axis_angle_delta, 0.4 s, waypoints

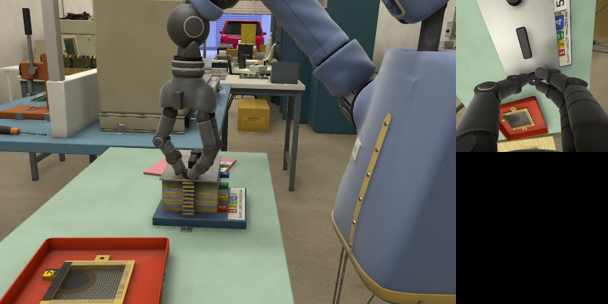R 528 77 120, 1 0 -100, -95 32 -1, 11, tips 0 -17 175, 15 15 176, -15 18 177. Base. Camera 455 829 379, -1 -96 -29, -100 0 3

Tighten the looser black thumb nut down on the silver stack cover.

position: 0.0 -0.1 0.0; rotation: 0.01 0.00 -1.00 31.3; gripper: 0.0; thumb: 0.0 2.1 -1.0; index: 0.0 -1.3 -0.5; middle: 0.0 -2.1 -0.8
base: 0.0 0.0 0.0
